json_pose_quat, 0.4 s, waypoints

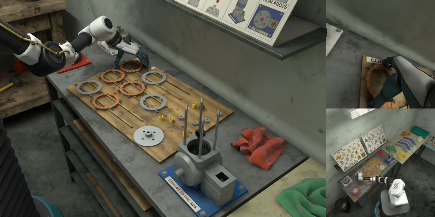R 459 -578 21, 0 0 -100, 28 -96 0, 96, tips 15 -18 120, 21 111 121, 4 114 122, -13 112 120, -28 106 101. Base. Camera -799 -758 759, 79 2 -61, 3 -100 0
{"arm": {"position": [0.459, -0.578, 0.021], "rotation": [0.001, 0.990, 0.144, 0.002], "gripper": 0.096, "thumb": [0.015, -0.018, 0.120], "index": [0.021, 0.111, 0.121], "middle": [0.004, 0.114, 0.122], "ring": [-0.013, 0.112, 0.120], "little": [-0.028, 0.106, 0.101]}, "base": [0.000, 0.000, 0.000]}

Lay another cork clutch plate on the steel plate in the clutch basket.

{"arm": {"position": [0.459, -0.577, 0.020], "rotation": [-0.001, 0.990, 0.143, 0.001], "gripper": 0.094, "thumb": [0.015, -0.002, 0.124], "index": [0.021, 0.104, 0.124], "middle": [0.004, 0.107, 0.123], "ring": [-0.013, 0.106, 0.122], "little": [-0.029, 0.104, 0.102]}}
